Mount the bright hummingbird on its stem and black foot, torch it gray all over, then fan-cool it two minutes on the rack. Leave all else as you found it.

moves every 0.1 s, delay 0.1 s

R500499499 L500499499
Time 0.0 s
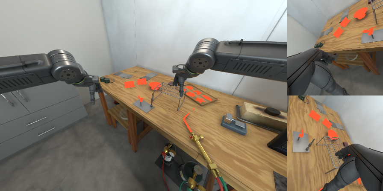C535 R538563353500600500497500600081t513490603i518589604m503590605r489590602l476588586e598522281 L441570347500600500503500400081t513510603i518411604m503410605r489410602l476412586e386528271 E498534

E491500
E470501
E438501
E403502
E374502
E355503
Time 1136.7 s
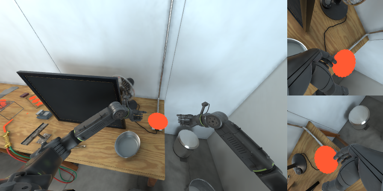C542 R553631343412528539541587528060t512503604i518575605m504575605r490576602l477578591e606605248 L495631350594529518534413464060t513497604i518425605m504424605r489424602l477426592e406609284 E509541

R499528499e500529501 L499528498e501529500
R499528499e499529501 L499528499e501529500
R500527499e500529501 L500527499e501528501
R500524499e500528502 L500524499e500528502
R500516499e501522502 L500516499e500522503
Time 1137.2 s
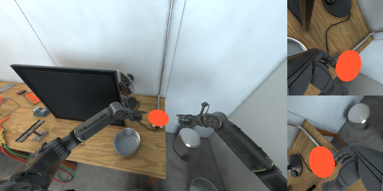C542 R553631343412529539541587528060t512503604i518575605m504575605r490576602l477578591e606606248 L495631350594529518534413464060t513497604i518425605m504424605r489424602l477426592e406609284 E509541

hold
hold
hold
hold
R499501499t500502500m500499500l500498501 L500501499t500498500i500501500m500501500l500499500
R499504503498499500500t500508500i500495500m500494500r500495500l500492501 L501505502498499500500t500492500i500507500m500506500r500506500l500505500
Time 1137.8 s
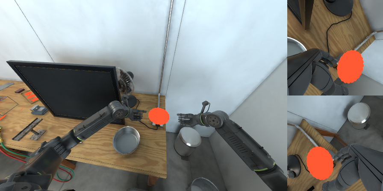C542 R553629343412529539541587528060t512503604i518575605m504575605r490576602l477578591e607606248 L495629350594529518534413464060t513497604i518425605m504424605r489424602l477426592e406610285 E509541

R499509508496499500500t500513500i500489500m500488500r500489500l500486501 L502509505496498500500t500487500i500512500m500512500r500512500l500510500
R499515516492498501500t500512500i500489500m500488500r500489500 L503515510492497501500t500487500i500512500m500512500r500512500l499510499
R498521522489497501500t500501500i500499500m500499500l500498499 L505521513489496501500t500496500i500502500m500501500r500506500l499502499
R498524526487496501500t501510498i500496499m500498499r500494500l500498500 L506525516487496501500t501484497i499508499m500503499r500504500l500502500
R497526527487495500500t501500500i500497500m500497500r500498500 L507527517486496501500t500498500i500503500m500504500
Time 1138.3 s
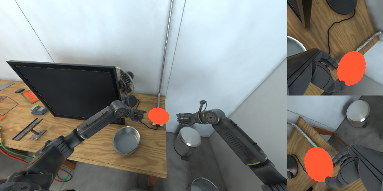C542 R553633347411530535539589523037t512515604i518565606m504564605r490565602l477564592e604607254 L496633353593530518535411471036t513484604i518436605m504436605r489436602l477436592e409611287 E509541

R497526527487495500500t500503500i500495500r500497500e477494543 L507527517487495501500t500493499i500505499m500503500
R496525526487496500500t500510498i500494499m500497499e478488543 L506526516487495501500t501483495i500511497m500507499
R497523523489497500500t499500500i500498500m500499500e481485540 L505524515490496501500t499500500i500501500m499500500
R498520520492497500500t500508499i500495499m500497500e483485534 L504521513492497501500t499509502i500496501m500500501
R499518516t500495502i500502501m500500501e485489526 L504518510496497501500i500493502m500498501
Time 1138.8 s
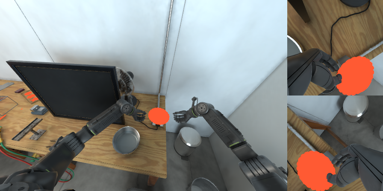C542 R552643357409534524537592509025t513523603i518559605m504561604r490561602l476563592e595605269 L499643359592534518537408489013t514469601i518446603m504441604r489439602l477437592e418612291 E509541

R500516513t500496501 L503515508
R499515511499499499500 L503514507
R500514509 L502513507500498500500
R499514509 L502513507
R499514509500499500500 L502513507
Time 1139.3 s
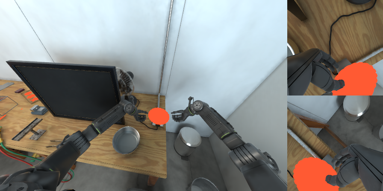C542 R551650363409535520537593506030t513518605i518561606m504561605r490561602l476563592e590602276 L500650363591536519538408493030t512482604i518439605m503439605r489439602l477438592e423613293 E509541

R499514510 L502513507500499500500
R499513509 L503512506500499500500
R499511507500499499500 L502510505
R499509505 L501508504500499500500
R499505503 L501505503
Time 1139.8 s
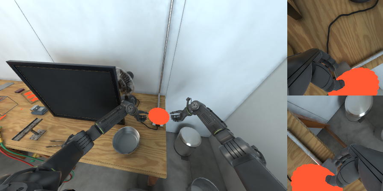C542 R551656366408535519537593507030t512518605i518561606m504561605r490561602l476563592e583602281 L501655366591536520537407494030t512482604i518439605m503439605r489439602l477438592e426613293 E509541

hold
L500501500
hold
hold
R498499499 L501499499
R497499499 L502499499
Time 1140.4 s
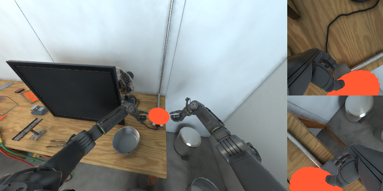C542 R551657368409536518538592507030t512518605i518561606m504561605r490561602l476563592e581601283 L501657367591536521537407494030t512482604i518439605m503439605r489439602l477438592e428613294 E509541

R495499499 L505499499
R493499498 L507499499
R492499498 L508499499
R491499498 L508499499
R491498498 L509499499
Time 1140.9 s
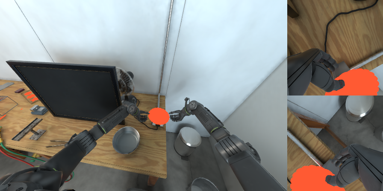C542 R549657368409536518538592507030t512518605i518561606m504561605r490561602l476563592e581601283 L503656367591536521538407494030t512482604i518439605m503439605r489439602l477438592e429613294 E509541

R491498498 L509499499
R492498498 L507499499
R494499498 L505499499
L503499498
hold
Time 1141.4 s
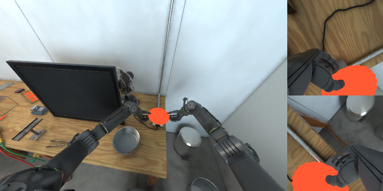C542 R546657368409536518538592507030t512518605i518561606m504561605r490561602l476563592e580602283 L506656367591536521538407494030t512482604i518439605m503439605r489439602l477438592e431613295 E509541

hold
hold
R498499499t500503500i500496500m500497500r500497500l500498500 L501499499t500497500i500503500m500503500r500503500l500502500
R497499499t500505500i500493500m500495500r500494500l500496500 L502500499t500494500i500505500m500505500r500505500l500504500
Rt500505500m500495500l500496500 Li500506500m500505500r500505500l500504500
Rt500505500i500493500m500495500r500494500l501495500 Lt500495500i500506500m500505500r500506500l500505500
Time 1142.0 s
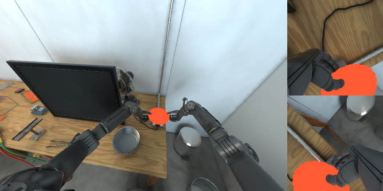C542 R546657368409536518538592507025t513520605i518557606m504558605r490558602l476561592e580602283 L507656367591536521537407494025t512479605i518442605m504442605r489441602l477439592e432614295 E509541

R499499498t500504500i500493500m500495500r500494500l501494500 L501499499t500496500i500506500m500505500r500506500l500505500
Rt500504500i500493500m500495500r500494500l500494500 Lt500496500i500506500m500505500r500506500l500505500
Rt500504500i500493499m500495500r500494500l500494500 Lt500495500i500506500m500505500r500506500l500506500
Rt500505500i500493499m500495500r500494500l500494500 Lt500494500i500506500m500505500r500506500l500505500
Rt500505500i500498500m500494500r500494500l500494500 Lt500494500i500506500m500505500r500506500l500506500
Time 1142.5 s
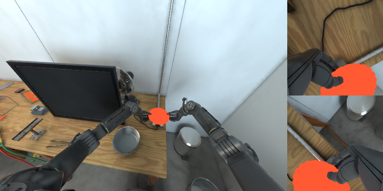C542 R545657368409536518538592507009t513527605i518547606m504550606r490549603l477552592e580602283 L507656367591535521537407494011t513474605i518451606m504450605r489450602l477447592e432614295 E509541

Rt500505500m500494500r500495499l500494500 Lt500492499i500502499m500505500r500506500l500506500
Rt500506500i500500499m500495500 Lt500490499m500505500l500505500
Rt500506500i500499499r500499500 L501500499t500492499i500503499m500501500r500503499l500504500
Rt500505498i500494498m500498498l500495499 Lt501488496i500508498m500501498l500505500
Rt501511495i499490497m500496497r500498499 Lt501482493i499512497m500503498r501504498
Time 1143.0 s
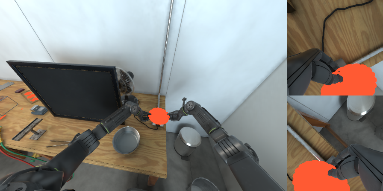C542 R546657368409536518538592507001t513532606i518547606m504544607r490544603l477544592e580602283 L507656367591535521537407494005t513471606i518453606m503455606r489457603l476455592e432614295 E509541

Rt501517492i499487496m500494497r500496498 Lt502478491i499514495m500504498l501503499
Rt501517492m500494497l501500500 Lt501481492m500504498l502503499
Rt501516493i499487495l502500500 Li498514494m500504498l501502499
Rt501515494
Rl501499500
hold
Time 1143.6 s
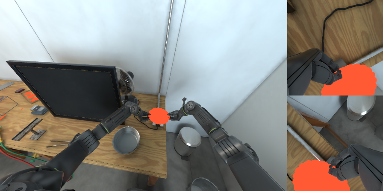C542 R546657368408536518538592507000t514535604i519546606m503543605r489542602l477541592e580602283 L507656367591535521537407494000t514466604i518455606m503457605r489458602l476459592e432614295 E509541

hold
R499495499501500500500 L502497499
R499491499 L502494499501499501500
R499486499 L502488499
R498481498501500500500t499514494i497486494l500499500 L501483498
R497479497 L500479497501500500500
R496478495502500500500 L499478495502500500500e492495503
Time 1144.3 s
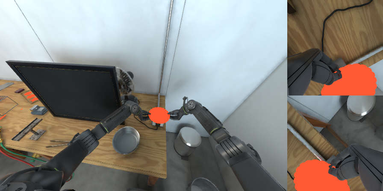C542 R546654368408536519537592508000t514535604i519546606m503543605r489542602l477541592e582602282 L507654367591536522538408494000t514465604i518455606m503456605r490458602l476460592e431613295 E509541

R495479491506501500500 L498479493506501500500e488497500
R494479487510502500500 L497481490510502500500
R494480482514503500500 L496482487514503500500t499485494i499515494m501505498l499500500
R493481479516503500500 L495482484516503500500
R492482476518503500500 L494483482518503500500
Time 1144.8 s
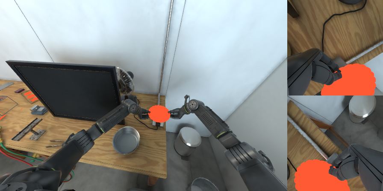C542 R545646365409534523538591514000t513535604i516546606m503543605r489542602l476541592e589603276 L506646365591533523537408485000t515465604i519454606m503457605r490458602l476460592e426613293 E509541

R491483476518503500500l500498499e524507466 L494483481518504499500l502501500
R490483475518503500500e521506467 L494483481518504499500
R490483475518503500500 L494483481518504499500
R489484475517503500500 L492484480518503499500
R487485474517503500500 L491485479518503499500
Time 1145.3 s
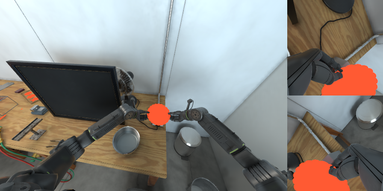C542 R542640357410528534540585534000t513535604i516545606m503543605r489542602l476540592e598607262 L503640359593527526535414463000t516466604i523456606m504457605r490458602l477460592e417615287 E509541

R485486473517503499500 L488486477518503499500
R483487472516502499500t499513495 L486487475517502499500t497484493i493515494
R481488471516502499500 L484488474517502499500e475500474
R480488471516501499500 L483488473516501499500i492516493m500503498
R478488470516502499500 L483488473516502499500
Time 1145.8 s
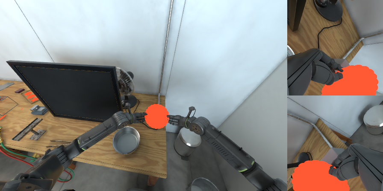C542 R537634346412520543542575552000t513535604i516545606m503544606r489543602l476540592e602611248 L498635350594519528532425442000t516468605i524457606m504458604r490459602l477460592e405616276 E509541

R479489471515502499500 L483488474516502499500
R481490475513502499500 L485490477514501499500
R485492480511501499500 L489492481512501499500i495515494l502501499
R490495487 L494495487
hold
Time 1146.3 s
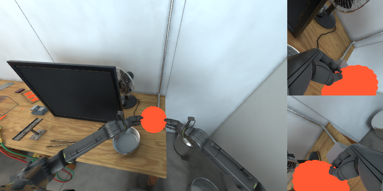C542 R531631338413514548544564562000t513535604i516545606m503544606r489543602l476540592e600616240 L492631342595513529530436430000t515467604i521456606m503458604r490459602l477460592e399615267 E509541

Lt498482493i495516493l501499500
L501499498
hold
Li500512495l499499500
hold
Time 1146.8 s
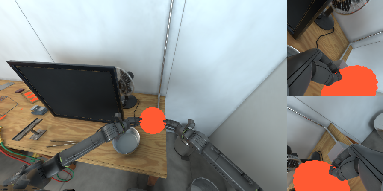C542 R530630336413512548544562565000t513535604i516545606m503544605r489543602l476540592e599617237 L491630340595512529530438428000t513467604i516456606m503458604r490459602l478460591e397615265 E509541

Rt498513495i500486494m501496498r501497499
Lt500483493i497515494m501504498l499500500
B499504500
Li495517493 B498512500
R497500500500501500500 Li492517492m500503498l501500500 B497522500
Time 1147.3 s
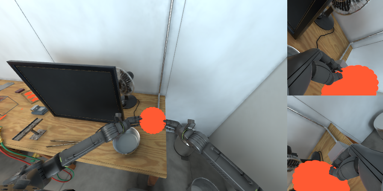C542 R529630336413512548544562565000t512535604i515545606m504544606r489543603l475541592e597617237 L491630340595512529530438428000t515467605i524456606m504457604r490458602l476459591e395615265 E509541

B496530499
Lt501483493i498514494 B495538499
B494546499
B492553500
B491558499
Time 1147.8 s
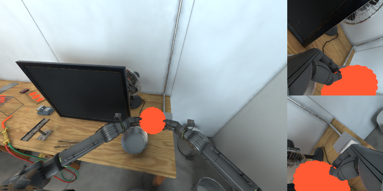C542 R529630336413512548544562565000t512535604i515545606m504544606r490543603l476540592e598618237 L490630340595512529530438427000t513466604i518456606m504457604r489458602l477459591e397615265 E509541

B491562499
Rt500513495i501485494r500496498 B491566499
R498501500500500500500 B490569499
B490570499
B490570499
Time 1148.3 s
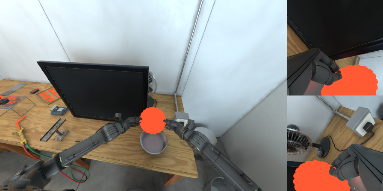C542 R529630336413512548544562565000t512534604i517545606m504544606r489542602l476540592e595617237 L491630340595512529530438427000t513466604i518456606m504457604r489458602l477459591e394615265 E509541

R498500500 B490569499
B490567499
B491564499
B492559500
B493553500
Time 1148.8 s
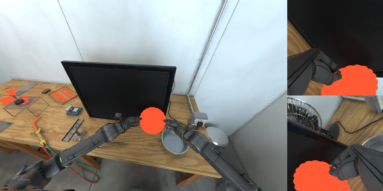C542 R530630336413512548544562565000t512534604i517545606m504544606r489542602l476540592e599617237 L491630340595512529530438427000t513466604i518455606m504457604r489458602l477459591e398615265 E509541

B493547499
B494540499
B495532499
B497523500
B498514500
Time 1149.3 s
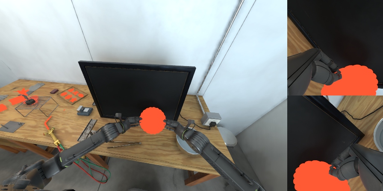C542 R530630336413512548544562565000t512534604i517545606m504544606r489542602l476540592e600617237 L491630340595512529530438427000t513466604i518455606m504457604r489458602l477459591e399615265 E509541

hold
hold
Lt502484493l499500500
hold
hold
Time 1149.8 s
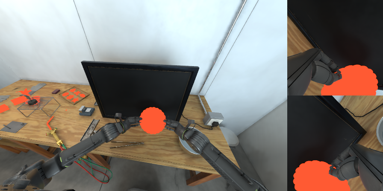C542 R530630336413511548544562565000t512534604i517545606m504544606r489542602l476540592e598617237 L491630340595512529530438427000t513466604i518455606m504457604r489458602l476459591e397615265 E509541

R496501500t501513495i500486494 L500500499
R495504501501500499500 L498503501502500500500t502484494l501501500
R492508503502500499500 L495507503503500500500
R486514506504501499500t498513495i496489495m500497499l498500500 L490512506505500499500
R481519509506501499500 L484517509507500499500
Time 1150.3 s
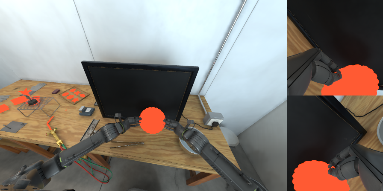C542 R529631336413512548544561566000t515534604i522544606m504543605r489542602l477540592e598618237 L490631341595512529529439427000t514466604i518455606m504456605r489458602l476459592e397615264 E509541

R477522511508501499500 L481521511508500499500
R476524512508501499500i497487494r502496498l499499500 L479523512508499499500
R476524512508501499500 L479524512508499499500
R476525512508501499500 L479524511509499499500
R477524512508501498500i499486494r500496498l500499500 L479523512509500499500
